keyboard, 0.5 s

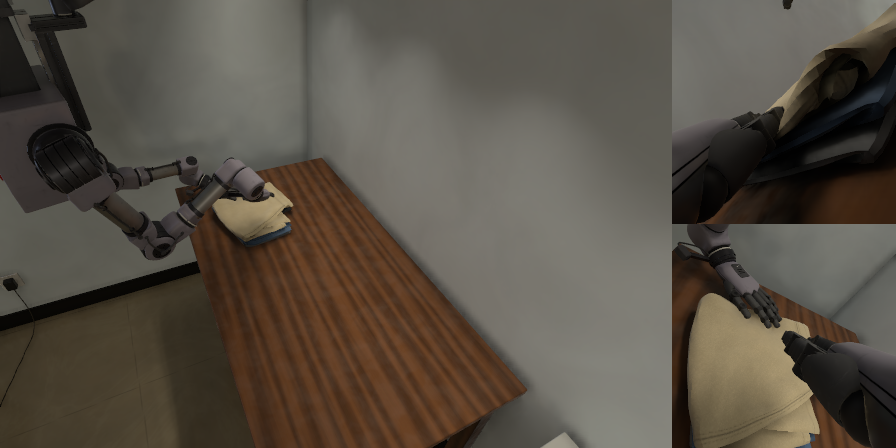R -250 861 1067, 0 100 -4, -3 4 100, 30, tips 55 104 74, 30 143 96, 5 154 102, -20 144 98, -44 122 85. L -402 1034 1350, 46 89 -6, -88 46 12, 30, tips 56 -104 74, 30 -144 96, 5 -153 102, -20 -145 97, -44 -122 85. Base. Camera 1015, 3 64 77, 100 -4 0

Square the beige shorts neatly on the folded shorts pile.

R> x1 L> d1 r44 s1 j1 x6 ring 0 -1 -2
